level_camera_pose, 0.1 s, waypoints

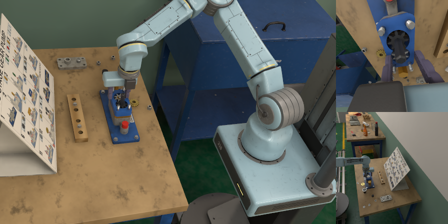R 32 986 1068, 0 100 0, -96 0 -28, 45. Camera 1071, 12 69 71, 98 -17 0
R508746517500600500404500472045

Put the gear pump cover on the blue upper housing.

R508739517500600500404500471044
